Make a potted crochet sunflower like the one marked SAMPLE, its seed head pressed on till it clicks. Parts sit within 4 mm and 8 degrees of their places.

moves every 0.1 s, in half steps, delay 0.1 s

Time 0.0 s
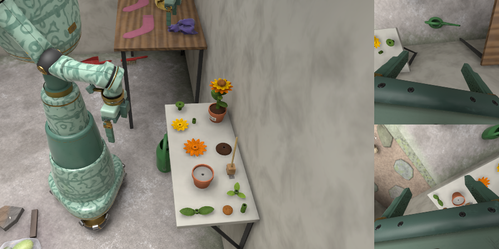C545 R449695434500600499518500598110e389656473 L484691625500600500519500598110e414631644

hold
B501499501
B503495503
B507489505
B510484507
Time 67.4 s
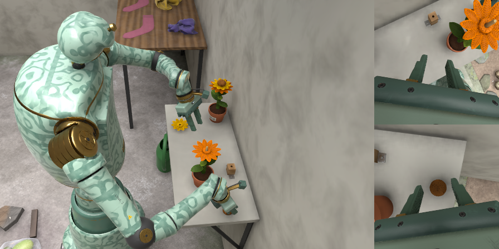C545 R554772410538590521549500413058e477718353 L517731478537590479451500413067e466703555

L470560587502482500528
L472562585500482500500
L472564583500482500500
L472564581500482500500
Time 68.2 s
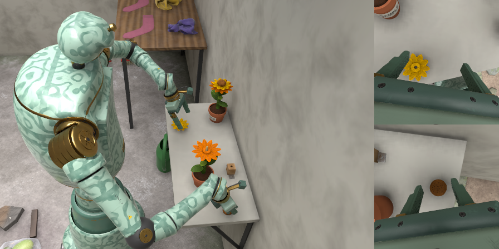C545 R554772410538590521549500413058e477718353 L505760515542590490476500403107e432703575

L483564550500490500500
L487550532500494500500
L494528516
L498508504
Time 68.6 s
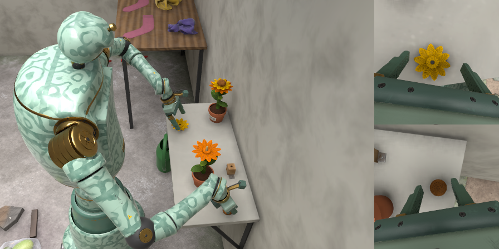C545 R554772410538590521549500413058e477718353 L501773525543590492482500402107e427703576

hold
hold
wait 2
L500508500500500500497
L500518500
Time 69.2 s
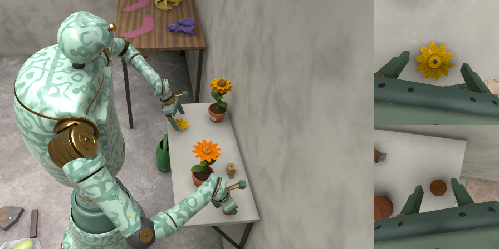C545 R554772410538590521549500413058e477718353 L501773525543590492482500402107e427703576

L500520502
L500518502
L498514500
L498508500
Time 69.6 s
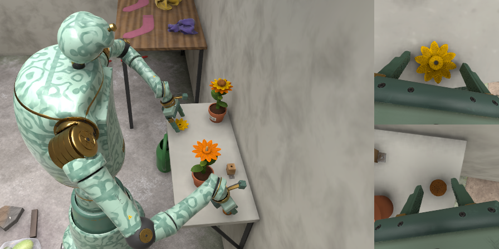C545 R554772410538590521549500413058e477718353 L502778525543590492482500402104e427705575

hold
hold
L500500500500500500475
hold
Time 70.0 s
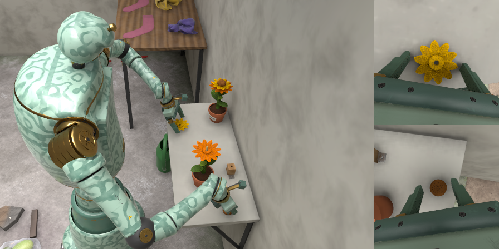C545 R554772410538590521549500413058e477718353 L502779525543590492482500402104e426705575

hold
hold
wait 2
L500496500
L500474498
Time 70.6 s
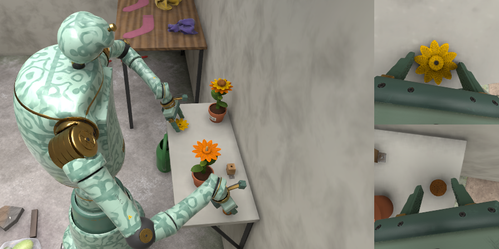C545 R554772410538590521549500413058e477718353 L502779525543590492482500402087e427705575

L500448494500502500500
L503424478500506500500e506482508
L505410460500508500500
L509412442500510502500
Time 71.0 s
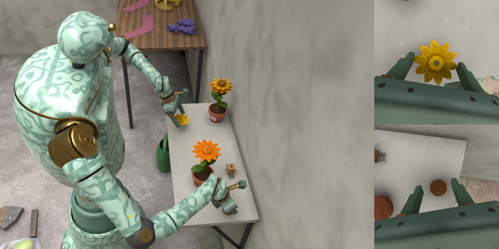C545 R554771410538590521549500413058e477718353 L502763521543590491479500402087e428701576

L512416430500512502500
R500500500 L514424422500512502500
L514428416500514500500
L514432412500514500500
